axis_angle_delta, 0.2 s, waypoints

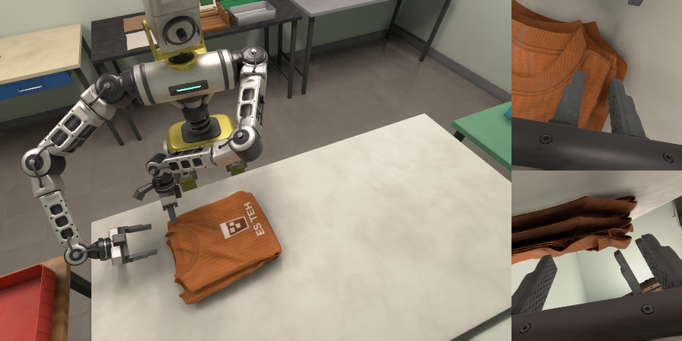R 373 -248 69, -14 92 -38, -99 -15 0, 90. L 316 -165 82, 33 -8 -94, -93 -19 -31, 26. Base. Camera 862 19 912, -61 14 -78, 27 96 -4

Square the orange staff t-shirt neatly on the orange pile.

right position: 0.0 0.1 0.0; rotation: -0.16 0.98 -0.13 1.0; gripper: 9.1
left position: -0.1 0.5 2.2; rotation: -0.09 1.00 0.03 1.9
base: -0.1 0.0 0.0
